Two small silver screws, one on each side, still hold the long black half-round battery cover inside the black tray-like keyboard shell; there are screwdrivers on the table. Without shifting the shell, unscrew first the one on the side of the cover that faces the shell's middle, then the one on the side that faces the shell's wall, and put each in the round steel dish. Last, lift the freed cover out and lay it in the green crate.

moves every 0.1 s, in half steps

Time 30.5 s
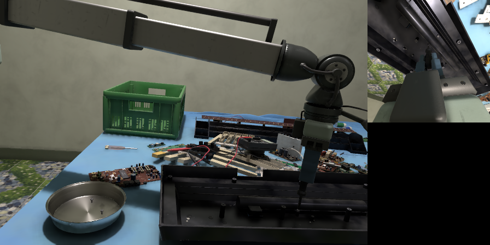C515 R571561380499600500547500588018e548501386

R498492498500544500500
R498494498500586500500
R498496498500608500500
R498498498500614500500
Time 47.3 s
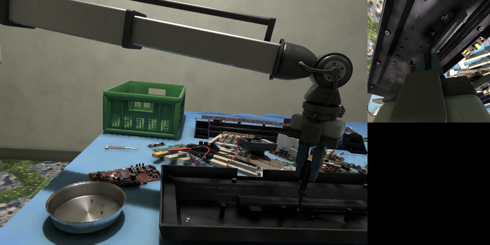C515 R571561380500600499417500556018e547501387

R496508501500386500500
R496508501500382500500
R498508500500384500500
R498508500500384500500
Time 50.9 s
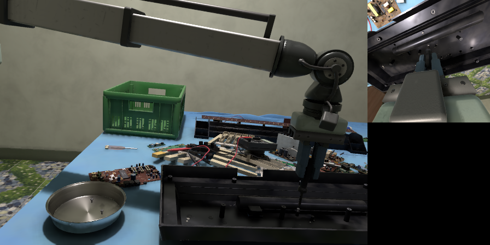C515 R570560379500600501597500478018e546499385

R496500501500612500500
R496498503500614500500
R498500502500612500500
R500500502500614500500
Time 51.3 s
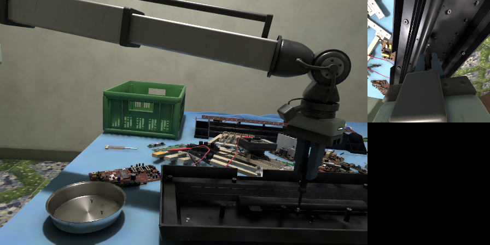C515 R570559379501600500551500414018e545499386

R500500502500612500500
R501498504500614500500
R501500504502616500500
R501500504502614500500
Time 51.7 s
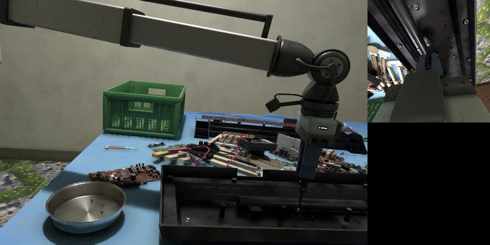C515 R570559380501600500473500404018e545499386

R500500502500614500500
R500498502500612500500
R502500502500612500500
R502500502500614500500
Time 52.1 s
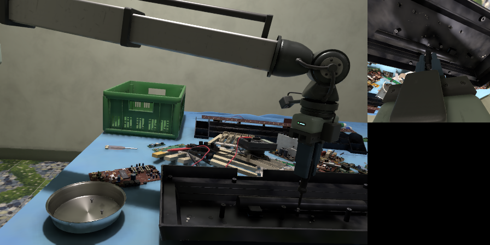C515 R570559380500600499412500453018e546499387

R504500501500614500500
R504500499500612500500
R502500500500612500500
R502500500500614500500
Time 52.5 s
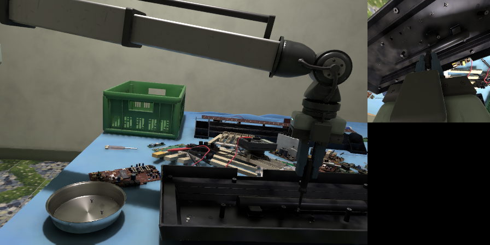C515 R571560381500600499405500531018e547499387

R502498498500616500500
R502500498500614500500
R502500498500614500500
R502502498500612500500
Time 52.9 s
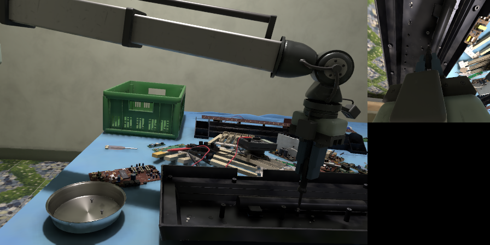C515 R571560380499600500458500591018e547499386

R502506498500594500500
R500512498500552500500
R500514500500494500500
R500510502500438500500
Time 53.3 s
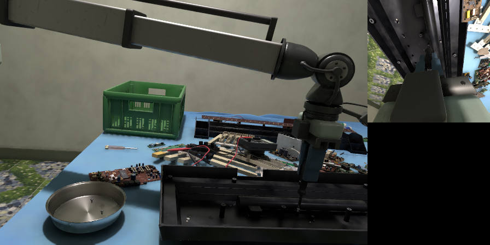C515 R571561380499600500495500600018e548500386

R498510502500402500500
R498510502500388500500
R498510502500384500500
R498510502500384500500
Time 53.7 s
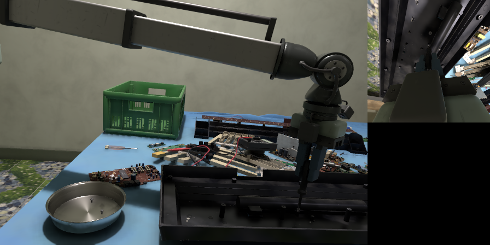C515 R571561380499600499429500571018e547500387

R498508502500384500500
R496508501500382500500
R496508501500384500500
R496508501500384500500
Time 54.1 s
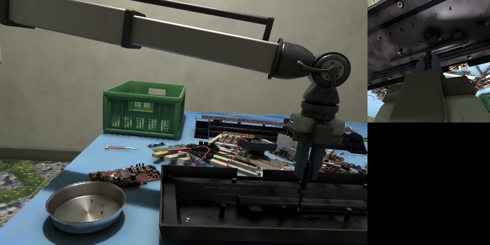C515 R570561381500600499400500497018e546500387

R498508500500384500500
R498508498500382502500
R498508498500384502500
R498508498500386500500
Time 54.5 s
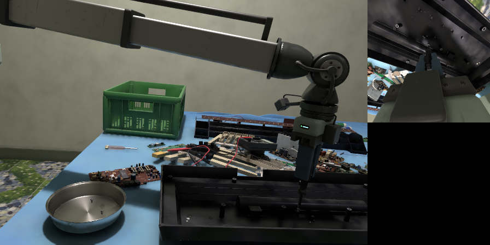C515 R570561380500600499433500426018e546500387

R498508498500384500500
R500508498500384500500
R500508498500384502500
R500508498500386502500
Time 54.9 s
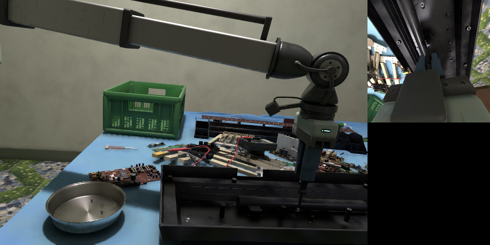C515 R570561380501600500508500400018e545500386

R502508498500384500500
R502508498500382500500
R502508498500384500500
R502508498500386500500
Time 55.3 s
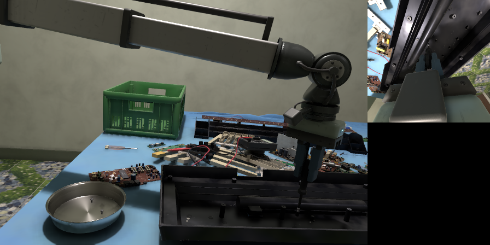C515 R570561379501600501577500437018e546500385

R502508498500384500500
R502508500500384500500
R502508500500384500500
R502508500498382500500
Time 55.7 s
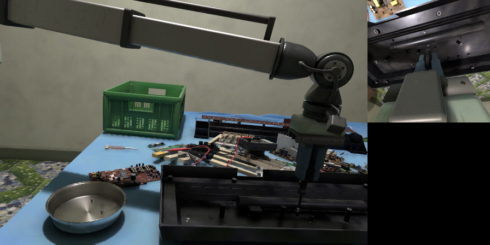C515 R571561379500600501599500513018e546500385

R502508502498384500500
R502508502500384500500
R502508502500384500500
R502508500500418500500
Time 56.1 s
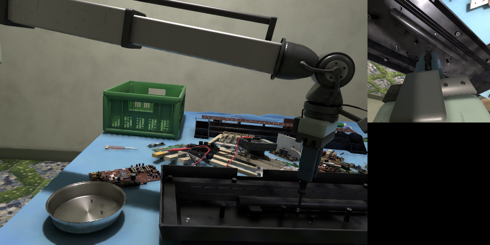C515 R571561379499600500560500580018e547500385

R500508500500462500500
R500508500
hold
hold
R500500500
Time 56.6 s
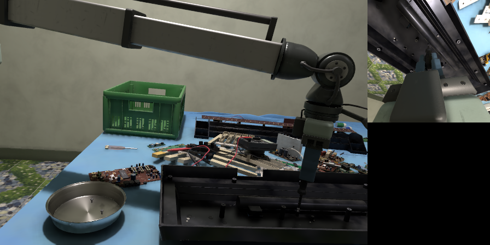C515 R571561380499600500546500589018e547500386

R500492500500500500500
R500486500500512500500
R500484500500530500500
R498482500500556500500
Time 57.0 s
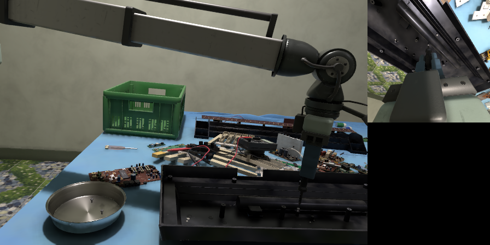C515 R571559380499600500555500584018e547498386

R498478500500576500500
R497480505500596500500
R496490513500606500500
R495496517500610500500
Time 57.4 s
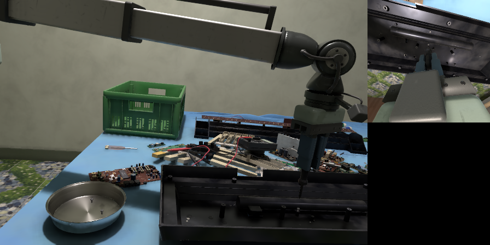C515 R570555381500600501594500535018e546495386

R495498519500612500500
R495498519500612500500
R496500521500612500500
R496500521500614502500
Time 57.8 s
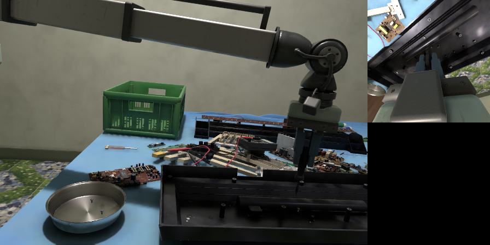C515 R570555385501600500590500457018e545495390

R496504523500614502500
R497504525500612500500
R495506527500612500500
R495508519500600500500
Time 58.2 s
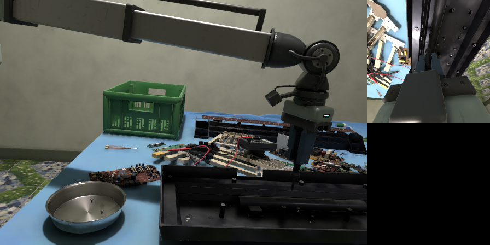C515 R569556390500600500531500405018e544495395

R500512510500586500500
R501512504500564500500
R500510502500542500500
R500504500500524500500
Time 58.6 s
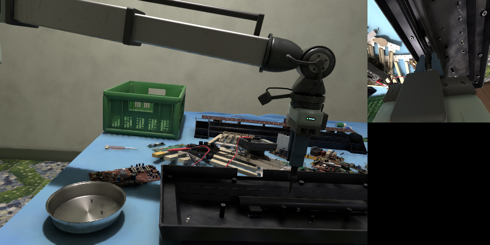C515 R568558391500600500483500401018e544498397

hold
hold
hold
R500506500500500498500
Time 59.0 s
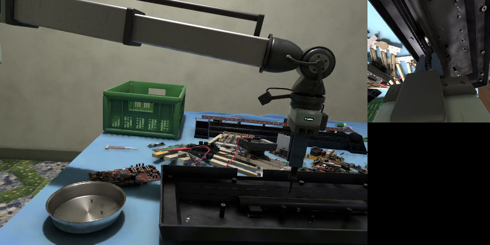C515 R568558391500600500479500402018e544498397

R500514500
R500516500
R500514500
R500516500
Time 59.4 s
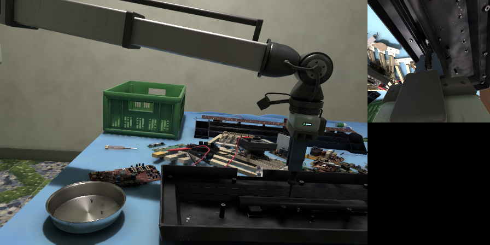C515 R568561391501600500479500402018e544500397

R500520500
R500520500
R500526500500496500500
R500526500500482500500
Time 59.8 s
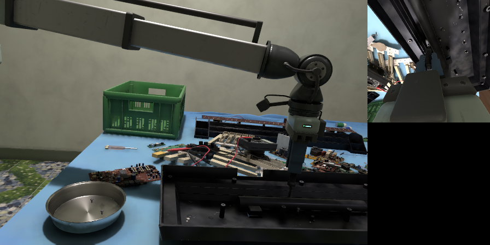C515 R568562391501600499481500402018e544502397

R500528498500466500500
R500528498500460500500
R500528498500460500500
R500528500500464502500
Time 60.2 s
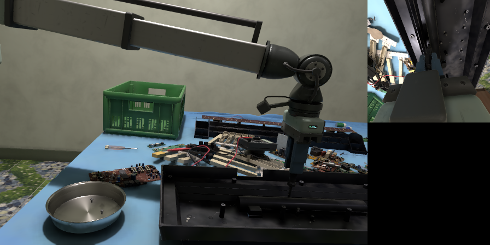C515 R568562391502600500508500400018e543502396

R500528500500466502500
R500528500500468500500
R500528500500468500500
R500528500500466500500
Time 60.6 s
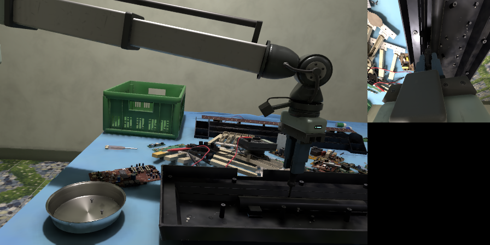C515 R568562391502600500530500405018e543501396

R502528500500466502500
R500528500500466502500
R500528500500468500500
R500530500500468500500
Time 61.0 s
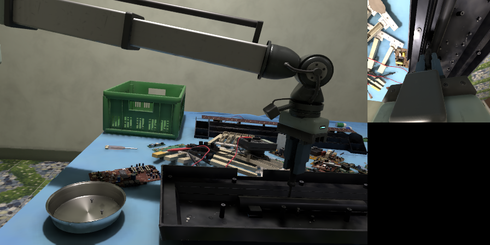C515 R568562391502600501551500414018e544502396

R500528500500466500500
R502528500500466502500
R500528500500468502500
R500528500500468500500
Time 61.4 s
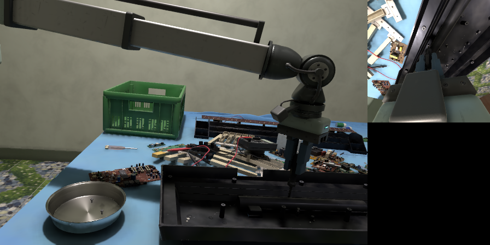C515 R569562390501600501569500427018e544502395

R500528500498466500500
R500530500498466500500
R502530500500468502500
R500530500500468500500
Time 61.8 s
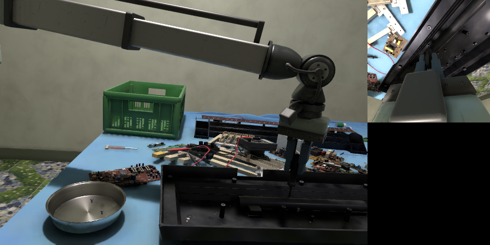C515 R569562390501600502583500445018e544502395

R500530500498468500500
R500530500498466500500
R502530500500466502500
R502530500500466502500
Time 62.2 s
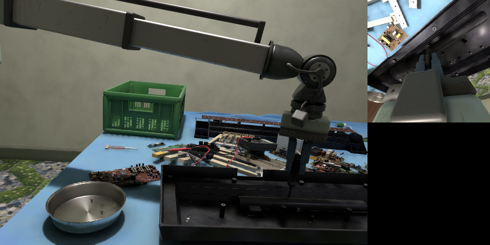C515 R569562390500600502594500465018e545502395

R500530500500468500500
R500530500498468500500
R500530500498466500500
R502530500498458500500
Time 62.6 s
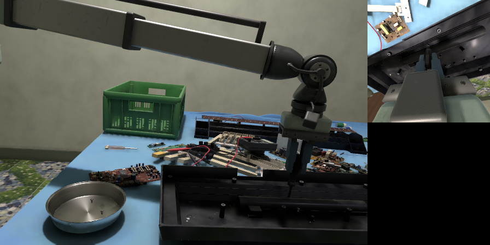C515 R569562390500600501599500488018e545502395

R502530500500450500500
R502530500500440500500
R502530502498430500500
R502530502498412500500
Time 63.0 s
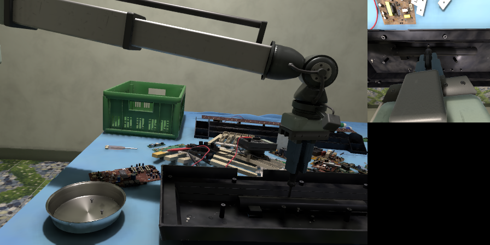C515 R570562390500600501595500532018e546502395

R502530502500394500500
R502530502500386500500
R502528502500390500500
R500528502500428500500
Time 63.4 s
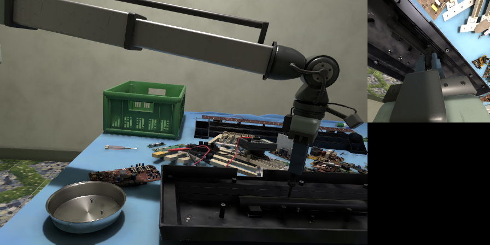C515 R570562391499600501548500588018e547502395

R500528502500472500500
hold
R500528500500498500500
hold
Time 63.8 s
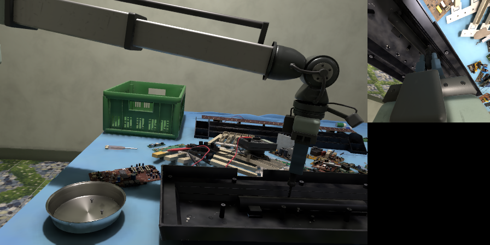C515 R570562391499600501543500590018e547502396

hold
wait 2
R500526502
R498510502
R498494502500508498500
